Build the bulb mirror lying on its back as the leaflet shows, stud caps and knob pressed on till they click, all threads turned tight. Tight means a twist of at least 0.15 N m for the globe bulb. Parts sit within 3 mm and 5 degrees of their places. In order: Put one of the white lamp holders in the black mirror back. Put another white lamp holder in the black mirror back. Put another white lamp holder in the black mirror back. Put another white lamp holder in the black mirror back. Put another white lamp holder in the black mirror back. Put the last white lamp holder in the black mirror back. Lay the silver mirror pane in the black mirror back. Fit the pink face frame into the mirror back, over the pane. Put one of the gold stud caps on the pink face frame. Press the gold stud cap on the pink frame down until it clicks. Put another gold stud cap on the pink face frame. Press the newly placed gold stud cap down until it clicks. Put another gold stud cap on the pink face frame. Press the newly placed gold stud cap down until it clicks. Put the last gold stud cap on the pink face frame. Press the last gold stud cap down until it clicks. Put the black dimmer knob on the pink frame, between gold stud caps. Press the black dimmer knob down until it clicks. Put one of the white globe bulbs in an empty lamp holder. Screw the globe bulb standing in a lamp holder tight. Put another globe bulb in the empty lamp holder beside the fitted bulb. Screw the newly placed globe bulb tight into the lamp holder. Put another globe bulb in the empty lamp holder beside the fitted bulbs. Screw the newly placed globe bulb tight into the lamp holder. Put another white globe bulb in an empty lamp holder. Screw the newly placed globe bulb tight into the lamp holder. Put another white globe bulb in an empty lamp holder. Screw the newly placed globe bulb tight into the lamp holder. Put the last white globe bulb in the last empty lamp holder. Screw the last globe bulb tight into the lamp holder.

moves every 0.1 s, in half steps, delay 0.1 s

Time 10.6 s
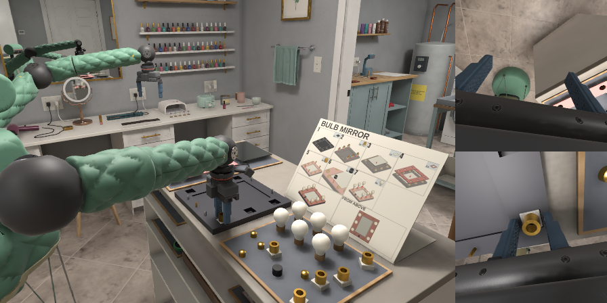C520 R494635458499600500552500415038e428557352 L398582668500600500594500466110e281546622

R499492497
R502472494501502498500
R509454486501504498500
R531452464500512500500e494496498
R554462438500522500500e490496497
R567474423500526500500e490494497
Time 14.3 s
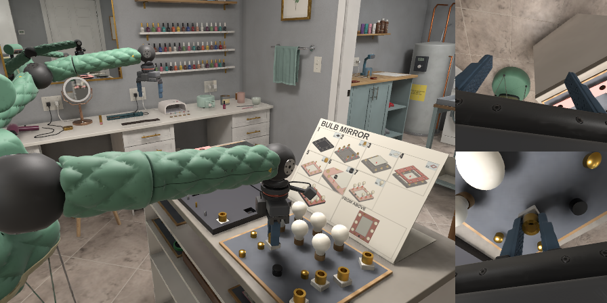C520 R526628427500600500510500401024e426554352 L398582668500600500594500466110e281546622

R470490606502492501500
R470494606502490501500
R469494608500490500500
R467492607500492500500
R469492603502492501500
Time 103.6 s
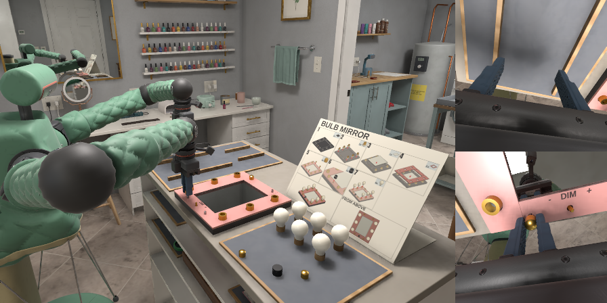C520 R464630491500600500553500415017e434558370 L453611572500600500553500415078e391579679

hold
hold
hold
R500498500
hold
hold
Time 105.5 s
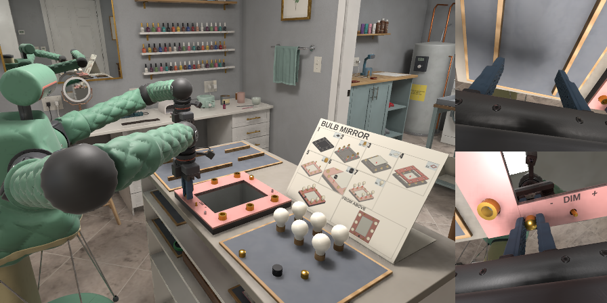C520 R464634491500600500553500415017e435558370 L453611572500600500553500415078e391579679

hold
R497496501
R497494501
R497488501
R497480501
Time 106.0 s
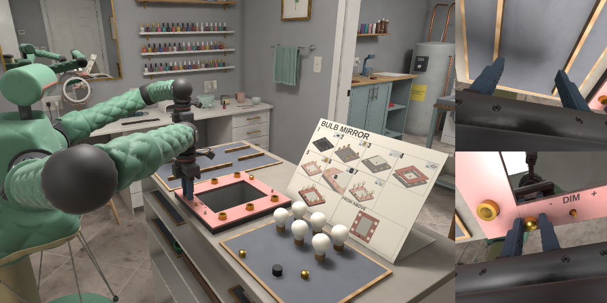C520 R464634491500600500552500415024e435558370 L453611572500600500553500415078e391579679

R497476501
R497478501
R497484501
Re509504505
hold
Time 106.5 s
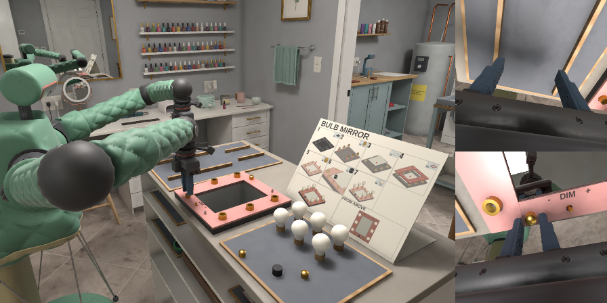C520 R464629491500600500552500415024e434557370 L453611572500600500553500415078e391579679

R496500501500500500476
hold
R497496501
hold
hold
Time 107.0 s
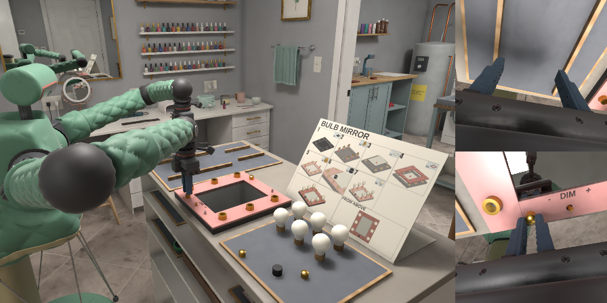C520 R464630491500600500552500415000e434558370 L453611572500600500553500415078e391579679

hold
hold
R496502501
R496508501
R497512501
R497520501
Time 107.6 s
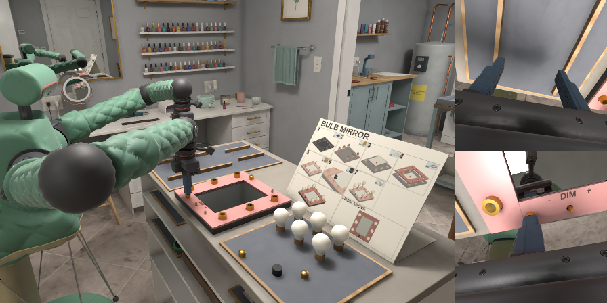C520 R464630491500600500552500415000e434558370 L453611572500600500553500415078e391579679

R497524501
R498530499
R498532499
hold
hold
R498508499
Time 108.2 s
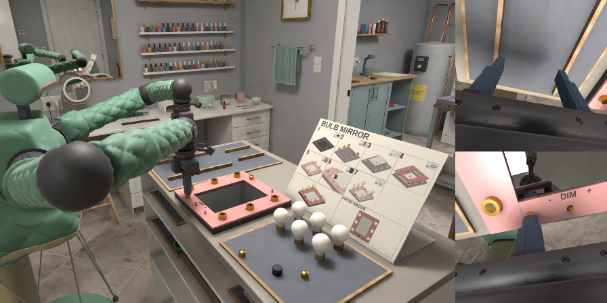C520 R464630491500600500552500415000e434558370 L453611572500600500553500415078e391579679

R502486494499500502510
R519472466500500500507e485522476
R536466436501500498509e471546453
R547476414e465560445
R552488410500500500510e468562450
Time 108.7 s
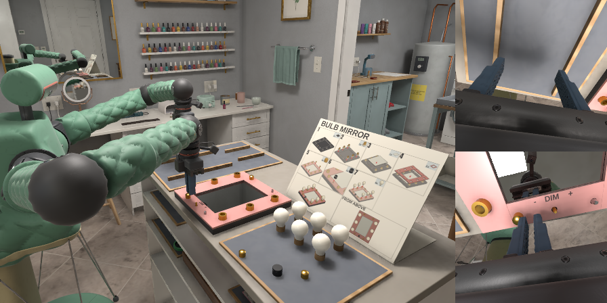C520 R470626482500600501552501415004e428567360 L453611572500600500553500415078e391579679

R554496412e472562457
R556498413498500499505
R557498409
R555498408498500499504
R555498408
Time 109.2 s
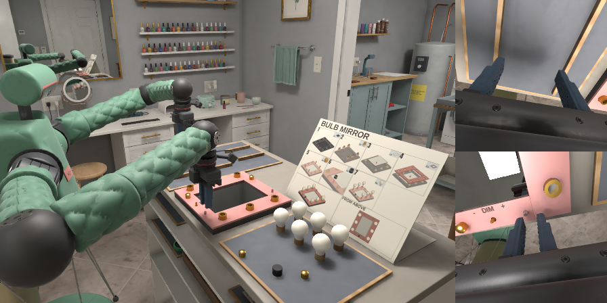C520 R484626458499600501552501415023e418584349 L453611572500600500553500415078e390579679

R555498408499500497505
R555498408
R554498410498500499504
R553498414
R550502417
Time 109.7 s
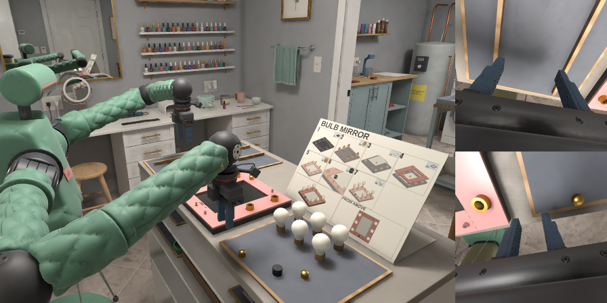C520 R499626433499600501552501415032e412595344 L453611572500600500553500415078e390579679

R540508435
R527510454
R511504478
R502498494499500497503
R497496501
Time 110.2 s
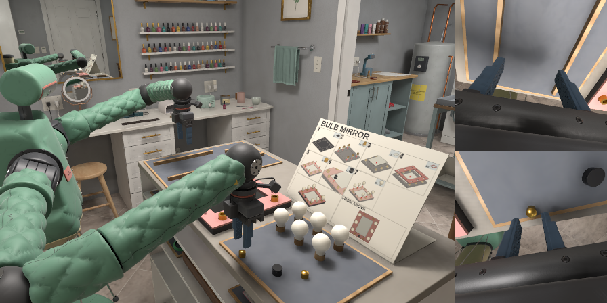C520 R507629420499600500552501415032e410599343 L453611572500600500553500415078e390579679

hold
hold
hold
hold
R496518501
R496540501
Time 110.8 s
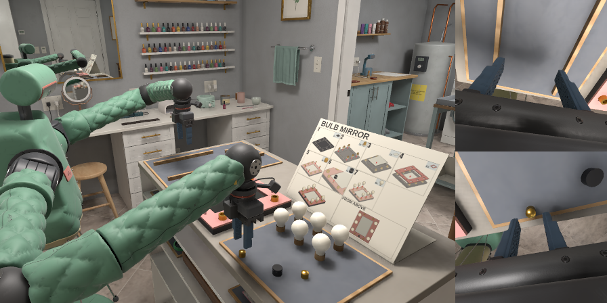C520 R507629420500600500552500415035e410600343 L453611572500600500553500415078e390579679

R497548501
R497538501
R497520501
hold
hold
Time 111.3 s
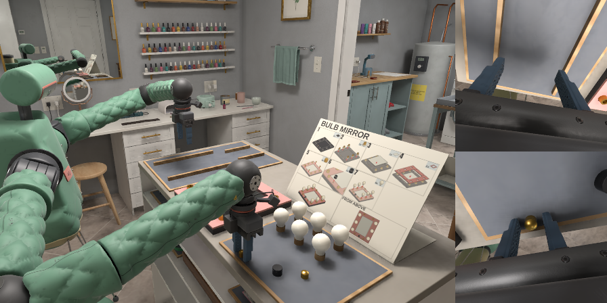C520 R507639420500600500552500415035e409603342 L453611572500600500553500415078e390579679

R496496501500500500474
hold
hold
hold
hold
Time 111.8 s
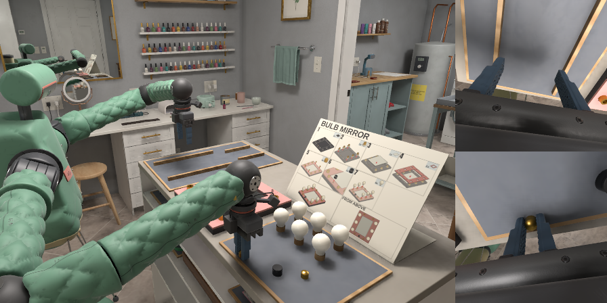C520 R507639420500600500552500415017e409603342 L453611572500600500553500415078e390579679

hold
R499492504
R502474513
R507454530e530448518
R519452559
R527466586
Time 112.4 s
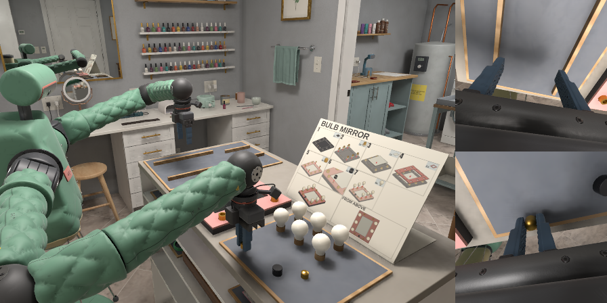C520 R509632426500600500552500415017e414594345 L453611572500600500553500415078e390579679

R532474601
R532484601
R532486601e572414576
R532488601e574424583
R534488603e573430587
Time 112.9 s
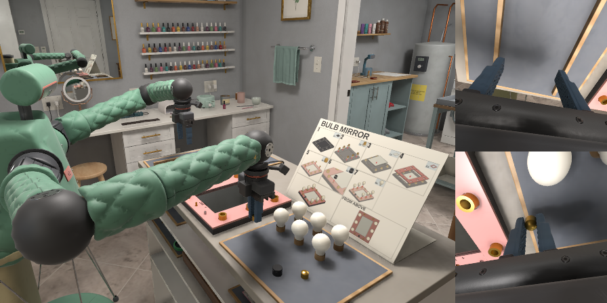C520 R519629453499600500552500415017e431569362 L453611572500600500553500415078e390579679

R534486602e570438590
R532488601e568446594
R532488603e565454597
R532486601e563460598
R532488601e563468603
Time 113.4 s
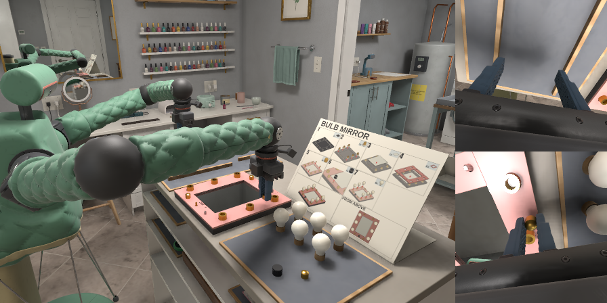C520 R529626479500600500552500415017e447555384 L453611572500600500553500415078e390579679

R532492601e562476602
R531502592
R520516568
R508526534
R501520509
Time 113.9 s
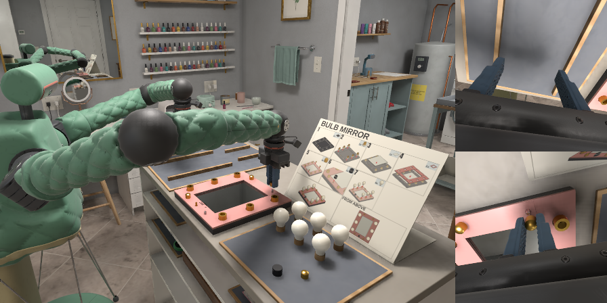C520 R536629499500600500552500415017e457551402 L453611572500600500553500415078e391578679

hold
R497496501
hold
hold
hold
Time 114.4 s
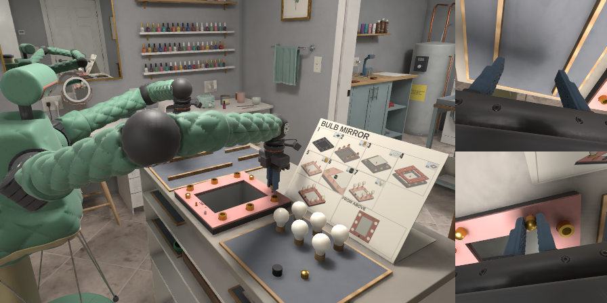C520 R537631500500600500552500415017e458551402 L453611572500600500553500415078e390578679

R496500501
R496504501
R496506501
R497506501
R497506501
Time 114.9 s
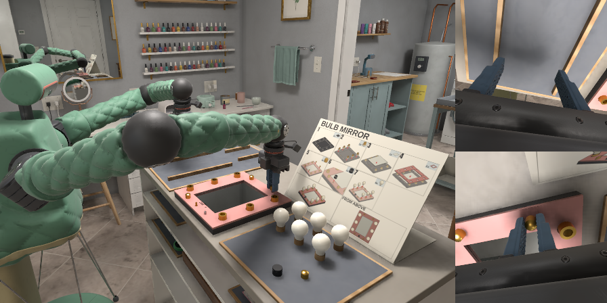C520 R536632500500600500552500415017e458552402 L453611572500600500553500415078e391578679

R497506501
hold
hold
hold
R496498501500500500510
R496498501500500500507
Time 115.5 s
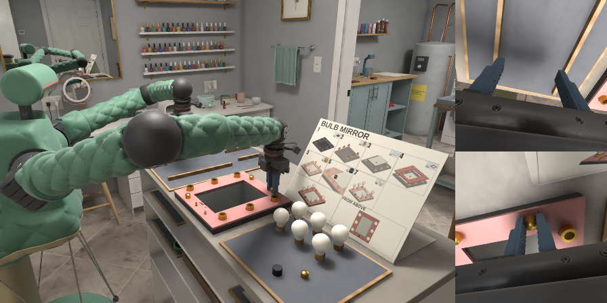C520 R536634500500600500552500415017e458552402 L453611572500600500553500415078e391578679

R497496501
hold
R497492501
R496484501
R497478501
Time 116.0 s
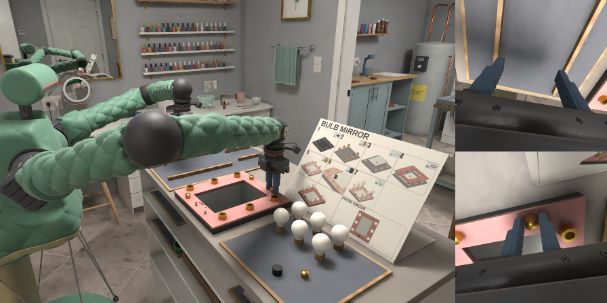C520 R536633500500600500552500415024e458552402 L453611572500600500553500415078e390578679

R497474501
R498480499
R498488499
hold
R497496501500500500476
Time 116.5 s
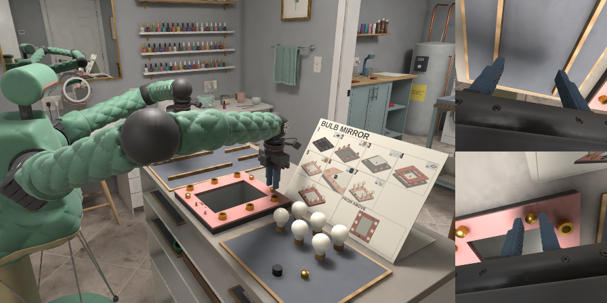C520 R536630499500600500552500415024e457551402 L453611572500600500553500415078e391578679

hold
hold
hold
R497498501
R497502501
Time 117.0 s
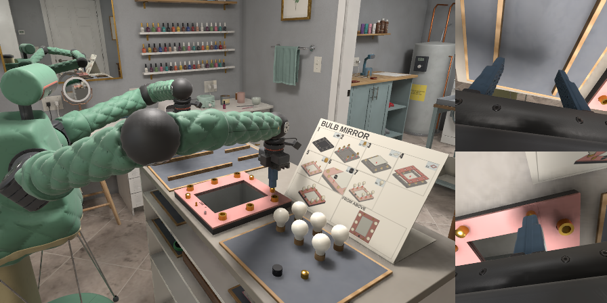C520 R536630500500600500552500415000e457551402 L453611572500600500553500415078e391578679

R497508501
R497512501
R496518499
R498526499
R497530501
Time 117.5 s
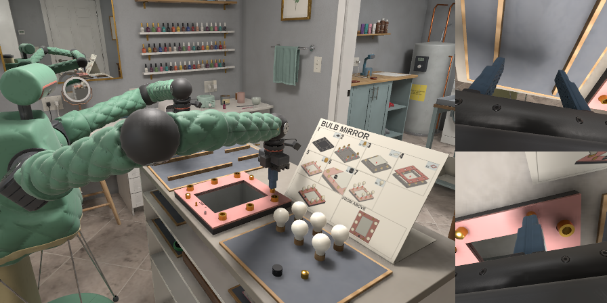C520 R536630500501600500552500415000e458551402 L453611572500600500553500415078e391579679

hold
R496532501
hold
hold
R496506499
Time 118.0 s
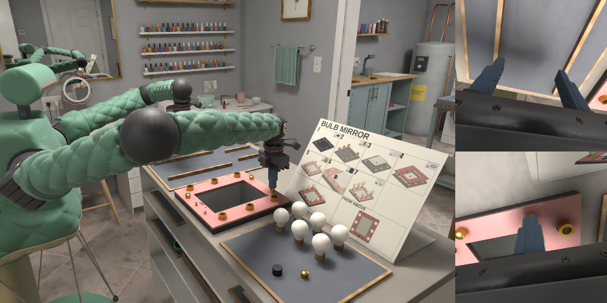C520 R536630500501600500552500415000e458551403 L453611572500600500553500415078e391579679

R497478497e504504506
R498442480e494496494
R496414459500500500510e483488480
R496424427501500498508
R502454404500500500510
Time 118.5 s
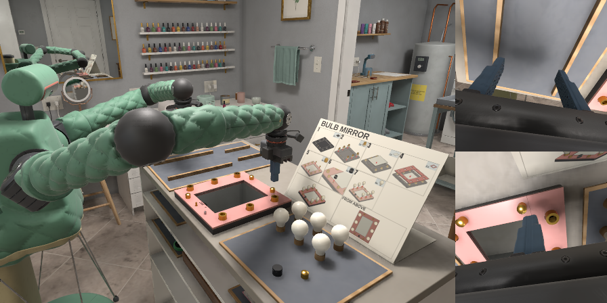C520 R537618491500600500552500415010e452549396 L453611572500600500553500415078e391578679

R507484389
R510498392500500500507
R508502391e477536446
R506500391498500499504e477540448
R505498388
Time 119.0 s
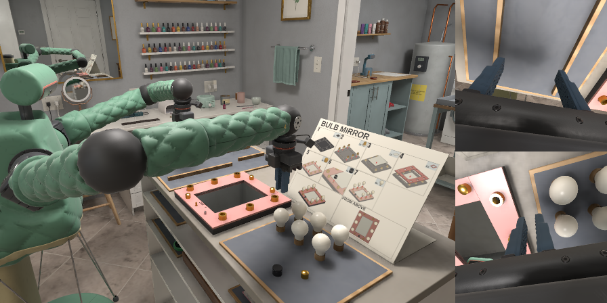C520 R539617461500600501552501415018e442557378 L453611572500600500553500415078e390579679

R504498392498500499504
R506500391
R507502389500500500504
R507500389
R507500389500500500504e481538469
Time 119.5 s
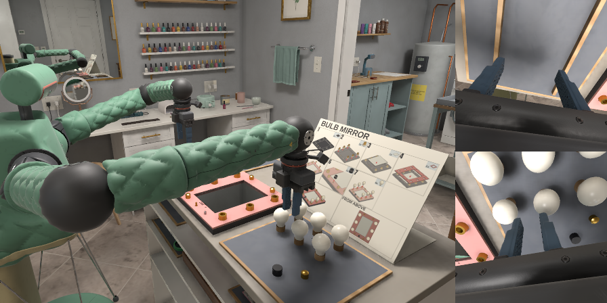C520 R541618432500600501552501415026e433567364 L453611572500600500553500415078e390579679

R507500389498500499500e482538471
R505504394498500499503
R504518398
R504534409
R502540442
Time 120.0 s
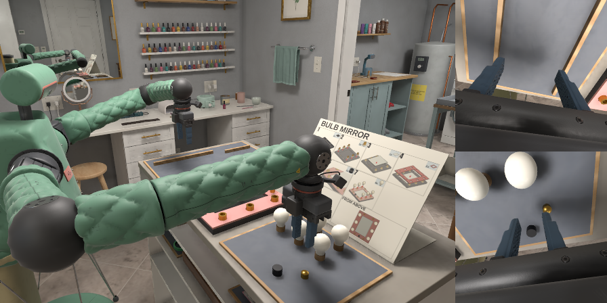C520 R542622404500600501553501415033e425577355 L453611572500600500553500415078e390579679

R500542468
R497526491
hold
hold
R497494501
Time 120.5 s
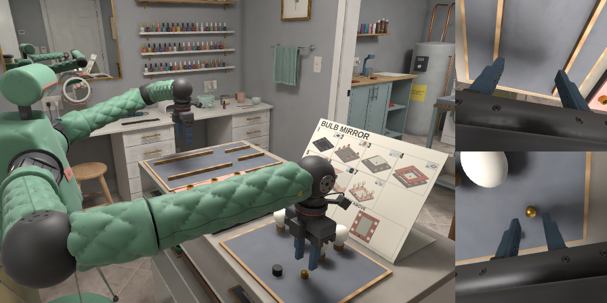C520 R543629400500600500552500415033e424580354 L453611572500600500553500415078e390579679

hold
hold
R497518501
R497540501
R497546501
R497538501
